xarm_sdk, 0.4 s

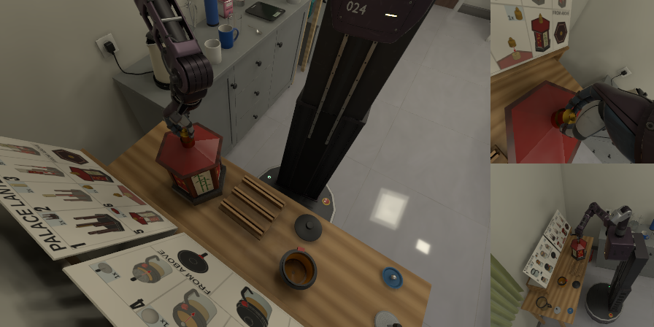R 362 -321 258, 0 21 -98, -1 -98 -21, 22, tips 13 21 105, 20 55 105, 5 56 105, -9 36 47, -18 35 43. Base. Camera 647 -4 732, -48 -24 -84, -45 89 1
arm.set_servo_cartesian([362.3, -321.0, 257.7, -168.0, 0.2, -0.6])
arm.set_gripper_position(233)
arm.move_thumb(12.6, 20.9, 104.7)
arm.move_index(20.1, 55.4, 105.3)
arm.move_middle(5.2, 55.7, 105.2)
arm.move_ring(-8.8, 35.8, 46.7)
arm.move_little(-18.4, 35.3, 42.5)
base.move(0.0, 0.0, 0.0)

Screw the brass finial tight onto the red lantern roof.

arm.set_servo_cartesian([362.6, -319.5, 258.2, -167.9, 0.2, 8.0])
arm.set_gripper_position(299)
arm.move_thumb(12.5, 17.1, 104.5)
arm.move_index(20.3, 59.3, 105.3)
arm.move_middle(5.2, 59.7, 105.3)
arm.move_ring(-9.0, 36.1, 46.5)
arm.move_little(-18.1, 35.3, 42.5)
